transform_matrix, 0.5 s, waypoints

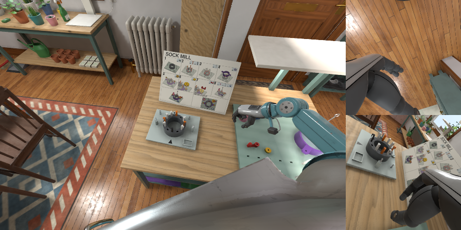R 335 -445 930, 1 1 -100, 91 41 2, 15, tips 15 26 124, 15 69 126, 6 44 74. L -258 381 718, -95 20 -25, -27 -9 96, 96, tips 15 12 123, 21 -106 124, 4 -106 125. Base. Head -21 54. Camera 96 -26 1505, 55 -21 -81, -36 -93 0
right matrix: -0.408 0.913 0.011 0.335 0.913 0.408 0.012 -0.445 0.007 0.015 -1.000 0.930; gripper: 0.015; thumb: 0.015 0.026 0.124; index: 0.015 0.069 0.126; middle: 0.006 0.044 0.074
left matrix: -0.174 -0.269 -0.948 -0.258 -0.975 -0.091 0.204 0.381 -0.141 0.959 -0.246 0.718; gripper: 0.096; thumb: 0.015 0.012 0.123; index: 0.021 -0.106 0.124; middle: 0.004 -0.106 0.125
base: 0.000 0.000 0.000
head: -0.364 0.942

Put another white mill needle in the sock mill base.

right matrix: 0.165 0.986 -0.001 0.203 0.986 -0.165 -0.002 -0.539 -0.002 -0.001 -1.000 0.912; index: 0.015 0.068 0.126
left matrix: -0.173 -0.268 -0.948 -0.258 -0.975 -0.091 0.204 0.381 -0.141 0.959 -0.246 0.718
